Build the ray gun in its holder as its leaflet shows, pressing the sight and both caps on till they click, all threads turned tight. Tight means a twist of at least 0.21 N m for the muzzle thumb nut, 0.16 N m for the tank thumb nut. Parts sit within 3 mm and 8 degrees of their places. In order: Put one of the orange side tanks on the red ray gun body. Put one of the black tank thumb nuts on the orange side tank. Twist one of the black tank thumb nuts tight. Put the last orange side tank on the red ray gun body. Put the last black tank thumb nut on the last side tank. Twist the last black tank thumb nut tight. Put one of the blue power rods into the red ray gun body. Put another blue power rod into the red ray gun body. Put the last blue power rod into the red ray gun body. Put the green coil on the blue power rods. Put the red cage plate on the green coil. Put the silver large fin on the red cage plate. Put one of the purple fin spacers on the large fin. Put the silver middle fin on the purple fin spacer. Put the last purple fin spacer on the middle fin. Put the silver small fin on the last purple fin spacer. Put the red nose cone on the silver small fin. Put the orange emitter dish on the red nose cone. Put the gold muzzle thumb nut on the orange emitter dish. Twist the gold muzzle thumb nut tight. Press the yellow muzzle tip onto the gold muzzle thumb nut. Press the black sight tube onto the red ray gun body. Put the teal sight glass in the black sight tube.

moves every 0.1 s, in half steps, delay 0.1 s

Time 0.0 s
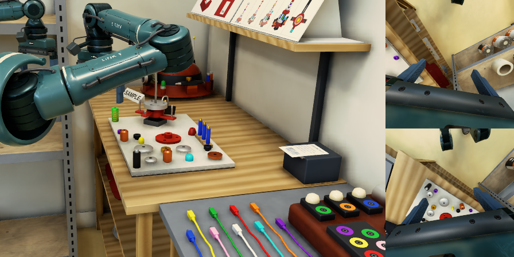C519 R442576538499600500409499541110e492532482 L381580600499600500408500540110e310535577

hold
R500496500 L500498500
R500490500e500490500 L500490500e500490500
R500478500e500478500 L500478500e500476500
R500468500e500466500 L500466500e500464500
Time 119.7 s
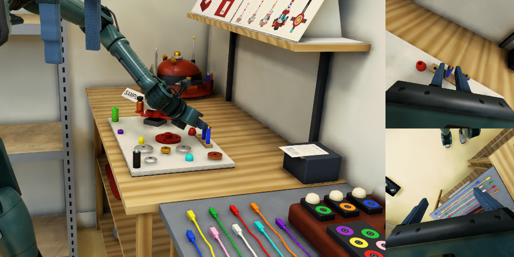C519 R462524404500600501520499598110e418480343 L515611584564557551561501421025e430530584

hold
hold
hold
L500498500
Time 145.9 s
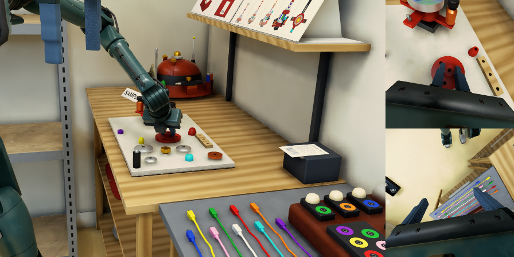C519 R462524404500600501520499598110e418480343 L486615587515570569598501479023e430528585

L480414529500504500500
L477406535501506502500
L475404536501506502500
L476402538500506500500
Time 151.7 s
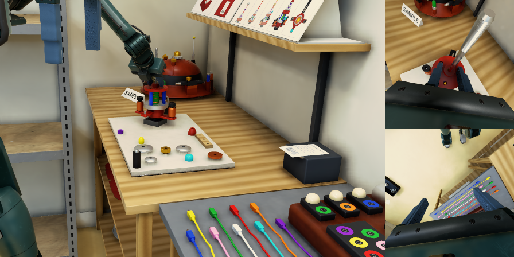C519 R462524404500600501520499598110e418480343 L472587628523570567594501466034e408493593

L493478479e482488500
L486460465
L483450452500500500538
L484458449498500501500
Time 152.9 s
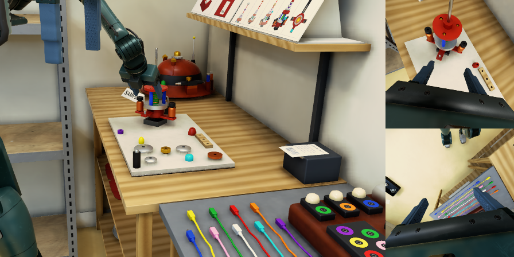C519 R462524404500600501520499598110e418480343 L469592592520578559595501468072e414501593

L502566405488498505500
L502564408487498503500
L503562412487498503500
L503554425490498503500
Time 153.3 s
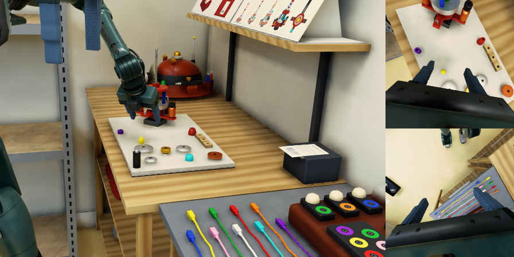C519 R462524404500600501520499598110e418480343 L469606572516584552595501470072e424516590

L501544442493498504500
L500532466
L499524486
L500514497
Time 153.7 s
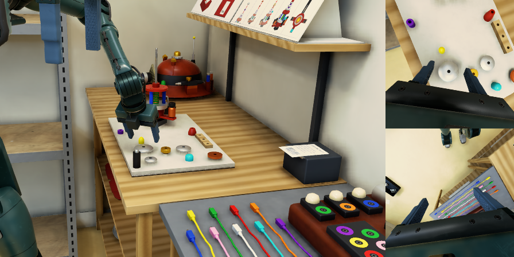C519 R462524404500600501520499598110e418480343 L469615561514586549596501471072e428524587

hold
hold
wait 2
L500512500
L500524500e509506495
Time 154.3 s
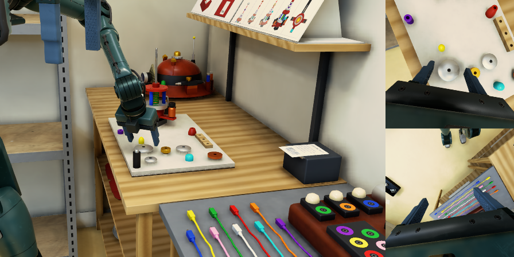C519 R462524404500600501520499598110e418480343 L469616561514586549596501471072e429525586

L500526500
L503518500499500498500
L500510500
hold
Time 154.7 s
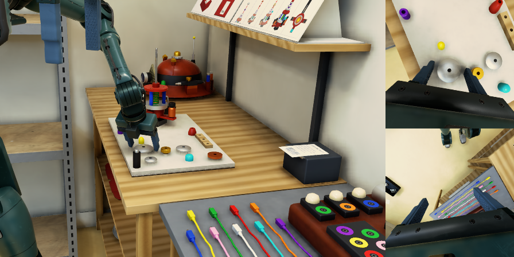C519 R462524404500600501520499598110e418480343 L469621561514586548596501471072e430526585

hold
L500500500500500500474
hold
hold
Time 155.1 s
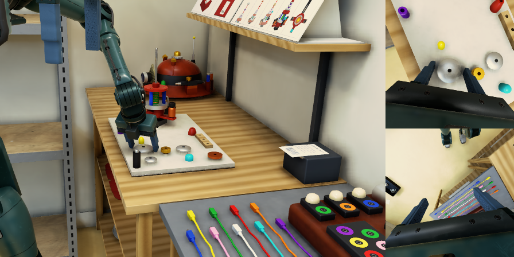C519 R462524404500600501520499598110e418480343 L469621561514586548596501471059e430526585

hold
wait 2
L500498500
L500486500
L501470507
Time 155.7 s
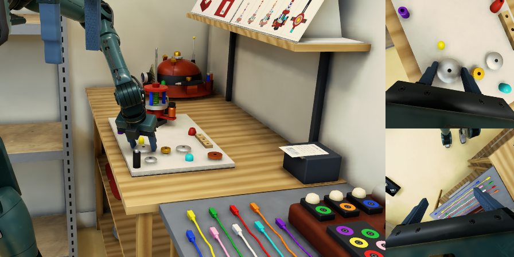C519 R462524404500600501520499598110e418480343 L469621561514586548596501471056e430526586

L502450524
L502434543
L503424557
L502420566
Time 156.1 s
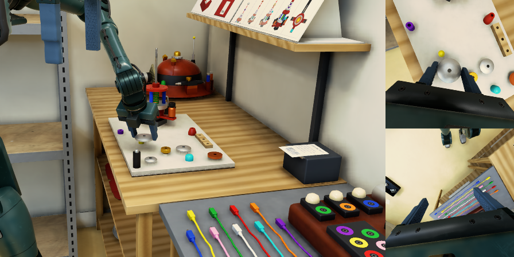C519 R462524404500600501520499598110e418480343 L469609568514587548596501471056e424515590

L502416568
L502414568
L502414568
L503414570
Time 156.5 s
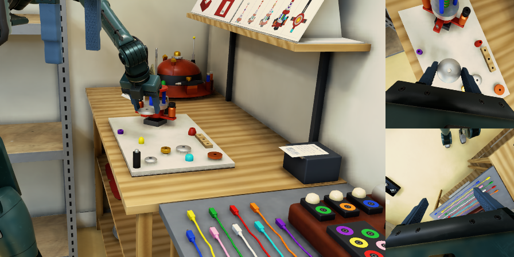C519 R462524404500600501520499598110e418480343 L470592582514587548596500471056e412499593

L503416570e442448499
L503416570e442456496
L503418570e448464494
L503416570
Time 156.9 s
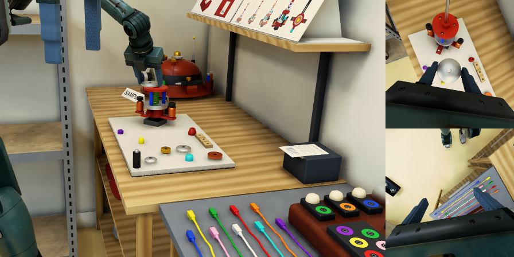C519 R462524404500600501520499598110e418480343 L471574596514587548596500471056e400489593

L503416570
L502418568
L501426561
L501438551
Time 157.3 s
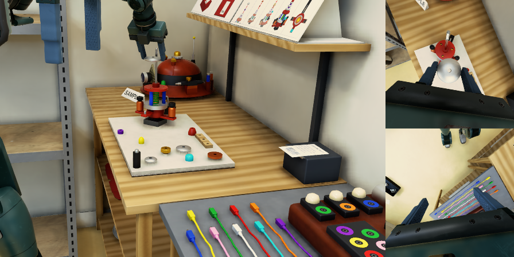C519 R462524404500600501520499598110e418480343 L472557611514587548596500471056e393483591

L501456538
L502476527
L501498514
L501510507
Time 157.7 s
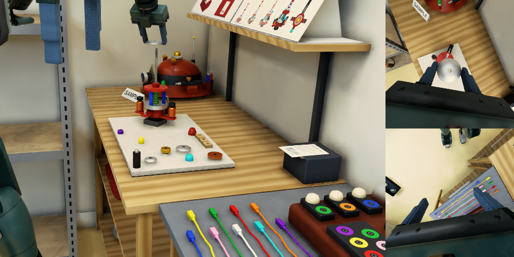C519 R462524404500600501520499598110e418480343 L472549618514587548596501471056e391482591

hold
L500504500
hold
hold
hold
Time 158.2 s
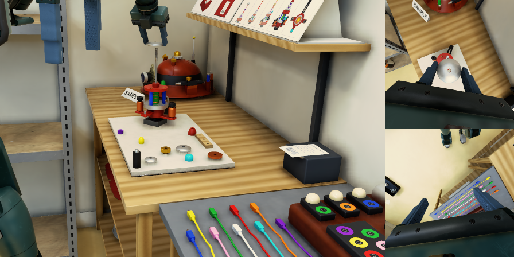C519 R462524404500600501520499598110e418480343 L472550619514587548596501471056e392483591

L500502516
L501504533
L502504540
L502504537
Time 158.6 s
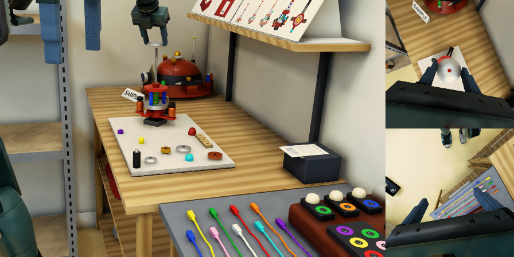C519 R462524404500600501520499598110e418480343 L473551624514587548596501471056e392483591

L500506526
L500508513
L501510504
L500512500
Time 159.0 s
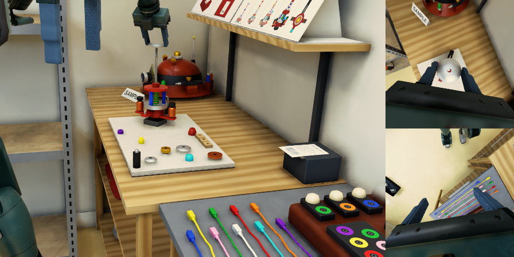C519 R462524404500600501520499598110e418480343 L473553628514587548596501471056e393484591

L500514500
L500512500
L500508500
hold
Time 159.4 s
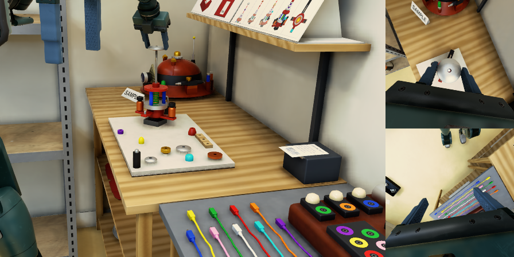C519 R462524404500600501520499598110e418480343 L473555628514587548596501471056e394484592

hold
hold
L500524500
L500550500
L500574500
